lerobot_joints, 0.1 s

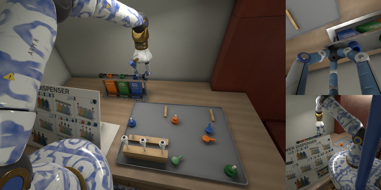R joints -8 55 -34 72 31 63 -69, 624 -101 150, -1 1 -100, 75 66 0, 20, tips 0 -18 146, 16 8 146, -16 10 146. Torso joints 573. Base. Camera 65 -242 538, 71 21 -68, 20 -98 -9
{"j1.pos": -8.4, "j2.pos": 54.5, "j3.pos": -33.6, "j4.pos": 72.0, "j5.pos": 30.7, "j6.pos": 62.8, "j7.pos": -69.4, "grip.pos": 14, "thumb_x.pos": 0.0, "thumb_y.pos": -17.5, "thumb_z.pos": 146.3, "index_x.pos": 16.2, "index_y.pos": 8.4, "index_z.pos": 146.1, "middle_x.pos": -15.5, "middle_y.pos": 9.8, "middle_z.pos": 146.0, "t1.pos": 572.9, "forward.pos": 0.0, "left.pos": 0.0, "turn_left.pos": 0.0}

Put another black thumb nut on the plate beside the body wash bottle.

{"j1.pos": -11.6, "j2.pos": 56.4, "j3.pos": -39.8, "j4.pos": 72.4, "j5.pos": 36.8, "j6.pos": 64.2, "j7.pos": -42.9, "grip.pos": 4, "thumb_x.pos": 0.0, "thumb_y.pos": -5.7, "thumb_z.pos": 141.0, "index_x.pos": -0.3, "index_y.pos": 0.0, "index_z.pos": 137.1, "middle_x.pos": -0.7, "middle_y.pos": 1.7, "middle_z.pos": 138.5, "t1.pos": 573.0, "forward.pos": -0.1, "left.pos": -0.1, "turn_left.pos": 0.0}
